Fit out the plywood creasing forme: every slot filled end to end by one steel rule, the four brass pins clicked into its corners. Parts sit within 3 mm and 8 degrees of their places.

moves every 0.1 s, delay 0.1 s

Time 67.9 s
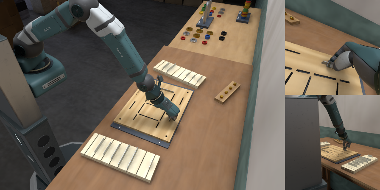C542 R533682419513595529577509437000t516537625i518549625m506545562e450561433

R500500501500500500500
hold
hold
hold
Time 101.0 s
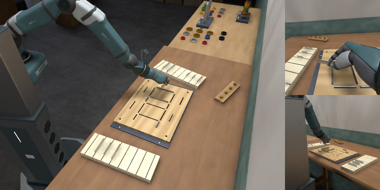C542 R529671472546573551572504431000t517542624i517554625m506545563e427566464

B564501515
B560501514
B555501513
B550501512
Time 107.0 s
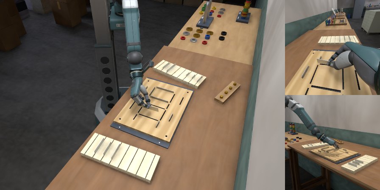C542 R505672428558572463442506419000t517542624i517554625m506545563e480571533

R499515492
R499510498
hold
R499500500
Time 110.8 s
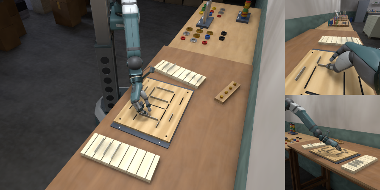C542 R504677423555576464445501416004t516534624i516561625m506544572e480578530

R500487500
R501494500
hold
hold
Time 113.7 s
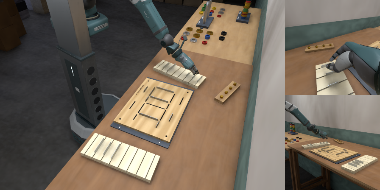C542 R573671495563576517525501403004t515534624i516561625m506544574e477574550

hold
hold
hold
hold
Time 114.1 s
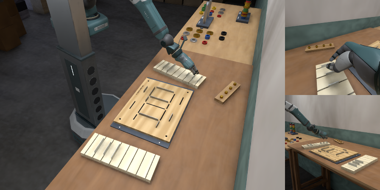C542 R574671495563576517525501403004t515534624i516561625m506544574e477574550

hold
R500499500
hold
R500500500 B500500500
R501500500498498502500
R501500500496496504500
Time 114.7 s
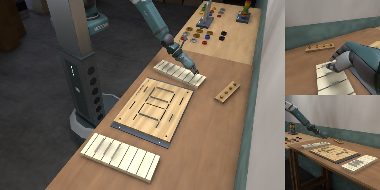C542 R574671496563576517526501403004t515534624i516561625m506544574e477574550

R502499500494493506500
R504498499492491508500
R505499499490489510500
R505499499490488510500
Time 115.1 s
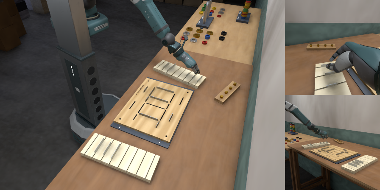C542 R574671495555582516535495406004t515534624i516561625m506544574e477574550

R504499499490488510500
R504499499490487510500
R504499500490487510500
R505499500490487510500
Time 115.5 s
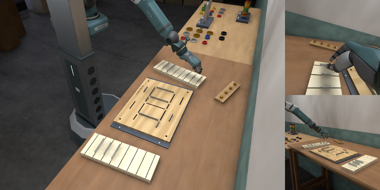C542 R576671495539591511553488416004t515534624i516561625m506544574e478576550

R504499499490487510500
R504499499490487509500
R504499500491487509500
R505499500491487509500
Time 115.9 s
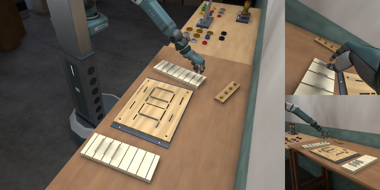C542 R577671494525597505568486428004t515534624i516561625m506544574e479578551

R505500500491486509500
R504500500491486509500
R504501500491486509500
R504501501491486509500
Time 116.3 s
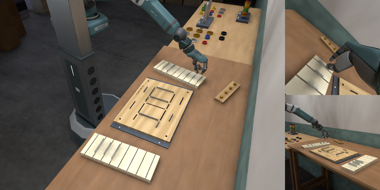C542 R578671494512599495583487445004t515534624i516561625m506544574e481581551

R503504501492488508500
R503506500493489506500
R502509500495492505500
R502511500497495503500
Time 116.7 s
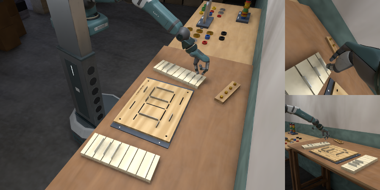C542 R579673493501598482594493466004t515534624i516561625m506544574e482586551

R501509500498497502500
hold
hold
hold
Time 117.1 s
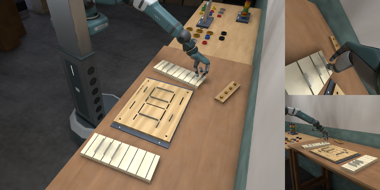C542 R580676493498598479596495471004t515534624i516561625m506544574e483589551

hold
R500505500
R500511500
R500513500
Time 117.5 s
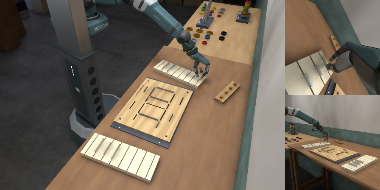C542 R580677493499598479596495471004t515534624i516561625m506544574e483590551

R500510500
R499505500
hold
R500500500
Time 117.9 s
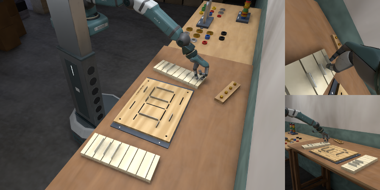C542 R580681493499598479596495471004t515534624i516561625m506544574e484593551

Rt500504500i501495500
hold
Rt500504500
Rt499504500i500495500
Rt499504500i500496500
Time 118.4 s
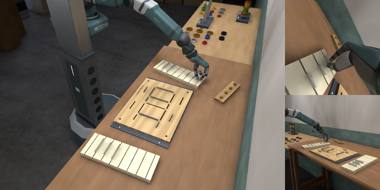C542 R580681493499598479596495471000t516537624i516556625m506544574e484593551

Rt500504500i501495500
Rt500502499i500497499
Rt501506498i501492497m500500498
Rt501510496i502488495m500500497
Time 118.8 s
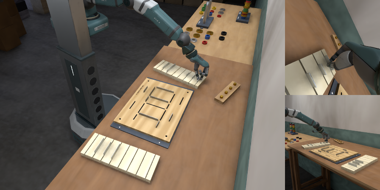C542 R580681493499598479596495471000t515539625i516554626m506544574e484593551

Rt501513495i502490495m500500497
Ri501492496m500500497
Rm500500497
Rt500510496i502490495m500500497
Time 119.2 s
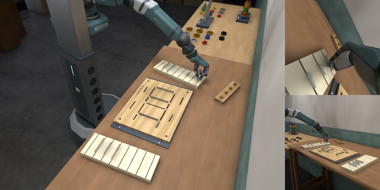C542 R580681493499598479596495471000t516539624i516552626m506544571e484593550

hold
Rt500509497i502488496m500500497
hold
hold
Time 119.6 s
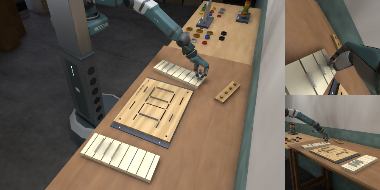C542 R580681493499598479596495471000t516541623i516554625m506544568e484593550

R500491500m500500497
R498481498
R490476488500502499500
R481478476499505498500t502510497m500501498
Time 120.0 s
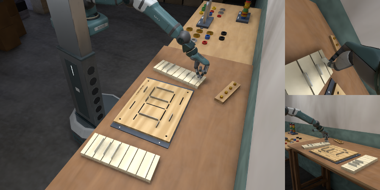C542 R580677492499598479595495471000t515540624i517552625m506544564e483590551

R474486465499506498500
R469494458498507498500
R467499456498508498500
R467499456498508497500
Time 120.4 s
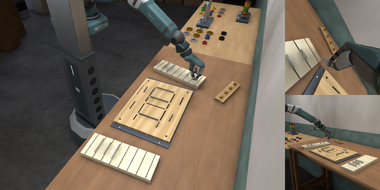C542 R568671477500597477592491461000t515541624i517552625m506545563e478583546

R467501456498508497500
R468502457497507498500
R471506462497506498500
R476510469498505499500
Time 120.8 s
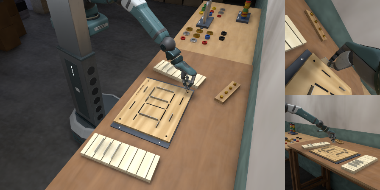C542 R555672458500596473587486452000t515541624i517552625m506545563e472583538

R485514480499504499500
R492516490
R497510496
hold
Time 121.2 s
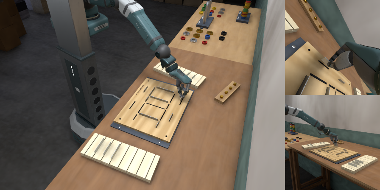C542 R549678451500596472584485448000t515541624i517552625m506545563e469588534

hold
R500500500499499501500
R501501500498498501500
R501501500498498502500
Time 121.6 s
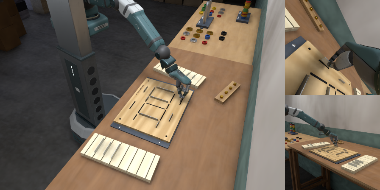C542 R549678451500596472584485449000t515541624i517552625m506545563e469589534

R500501500499498502500
R500502500
R500502500
R500503500
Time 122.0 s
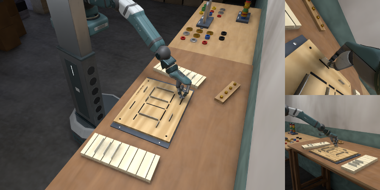C542 R549679451499595470586486451000t515541624i517552625m506545563e469590534

R500504500t503510497
R500504501
R501502502
R501502502
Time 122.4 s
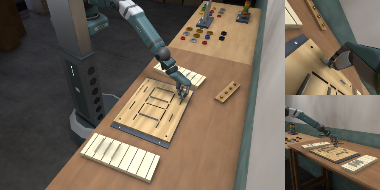C542 R549680451499595470586486451000t515541624i517552625m506545563e469591534

R500504501
R500505500
R500505499
hold
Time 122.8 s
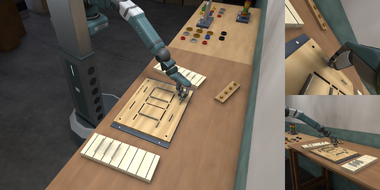C542 R549682451499595470586485451000t515541624i516552625m506545563e470592534

hold
hold
Rt502505498i501495498
Rt501500500i500499500
Rt500498500i500502500
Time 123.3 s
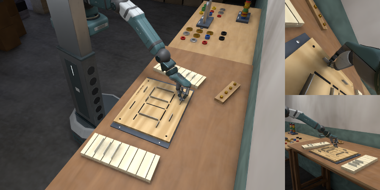C542 R549682451499595470586486451000t515541624i516552625m506545563e470593533

Rt500496500i499504500
Rt500493500i499507499m500500502
Ri499507500m500497504
Rt500497500i499505500m500500505
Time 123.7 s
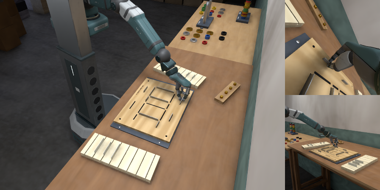C542 R549682451499595470586486451000t515536624i516556625m507545563e470593533

Rt501498500i500502500m500498505
R500499500m500500507
R500497500
R499488501m500501504
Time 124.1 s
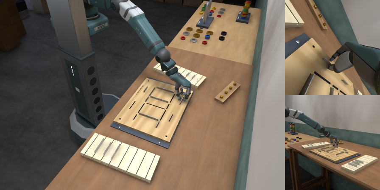C542 R549682451499595470586486451004t515533624i516561625m507543568e470593533

R499480504
R497475517500498500500t500501500m500500501
R494477533501497501500
R491484545501496502500
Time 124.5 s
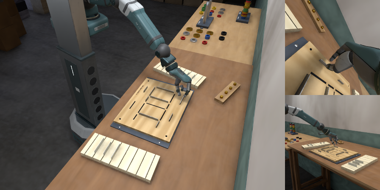C542 R549675454499595470587485452004t515533624i516561625m507544573e469584535

R490493551502495502500
R490498554502495502500
R491500555502495502500
R491500556502494502500
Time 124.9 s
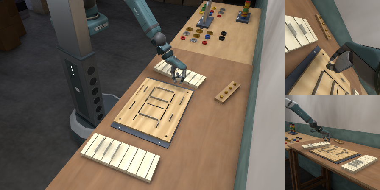C542 R545671472499596471589488457003t516533624i516561625m507543574e467566544

R491500555502494502500
R490500555502494502500
R490501555502494502500
R491501556502493502500
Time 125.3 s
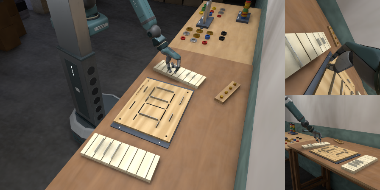C542 R540671498500596473593491465003t516534624i516561625m507543574e466555553

R492502554502493502500
R493505548501493502500
R494508540501494502500
R496511527501496501500
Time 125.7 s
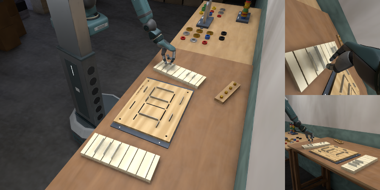C542 R536672520500597475597493475003t516534624i516561625m507543574e465548562

R498513516
R500509507
R501503503
hold
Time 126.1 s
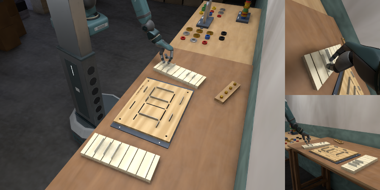C542 R535676528500597476598494479003t516534624i516561625m507543574e467549564

hold
R500505500
R500510500
R500512500
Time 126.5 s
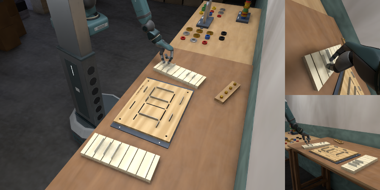C542 R535676528500597476598494479003t516534624i516561625m507543574e468550564

R500509500500500500500
R499505500
hold
R500500500
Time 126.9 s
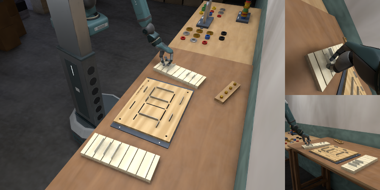C542 R535681528500597476598495479003t516534624i516561625m507543574e470552563

Rt499504500i500496500
hold
Rt500504500
Rt500504500i500496500
Ri500496500
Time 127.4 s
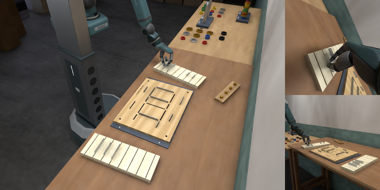C542 R535681528500597476598495479000t515537624i516557625m507543574e470552563

Rt500503500i500496500
Rt500501500i500499500
Rt501505498i501495498m500500499
Rt501509496i502490496m500500497
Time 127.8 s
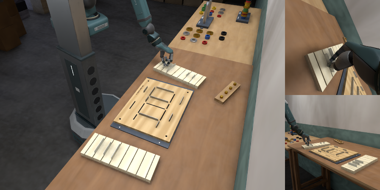C542 R535681528500597476598494479000t515539624i516555626m507543574e470552563

Rt501511496i502489496
Rm500500497
Rm500500497
Rm500500497
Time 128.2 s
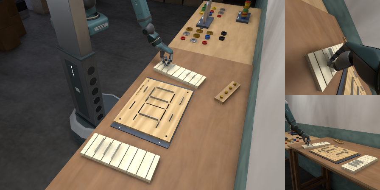C542 R535681528500597476598494479000t516541624i516554625m507543570e470552563

Rm500500497
hold
R500499501t500509497i502489496m500500497
R500491501
R500483498
R500478486500502500500m500501498
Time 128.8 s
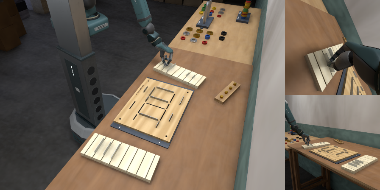C542 R535680528500597476598494479000t516541624i517554625m507544566e469551563

R501478472499505499500
R502485459499507499500
R502493451499508498500t502510496m500501498
R502498447499508498500
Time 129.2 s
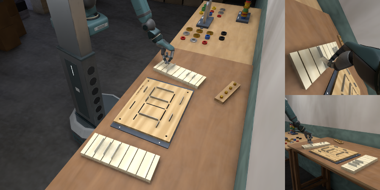C542 R535671517500597475596493473000t514541624i517553625m507544564e465548561

R501500446498508498500
R501500446498507498500
R501500447498507498500
R501500447498507498500
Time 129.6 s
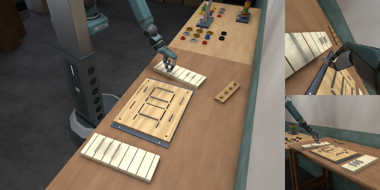C542 R536671498499597474593491463000t514541623i517553625m507545562e465555552

R501500447498507498500
R501501448498506498500
R500502450498505498500t503510497
R500506456498505498500
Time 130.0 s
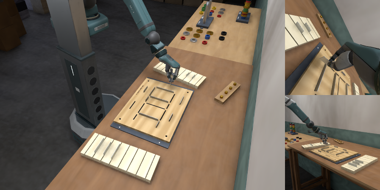C542 R537671475499596472588488454000t514541623i517553625m507545562e465564543

R501510464498504499500
R500513477
R500514489499501499500
R500509497
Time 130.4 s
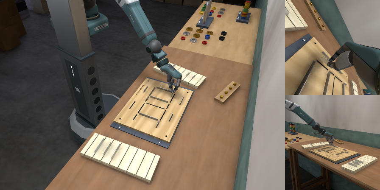C542 R538674458499595470585485449000t515541624i517553625m507545562e465574536

hold
hold
hold
R499500500500501499500
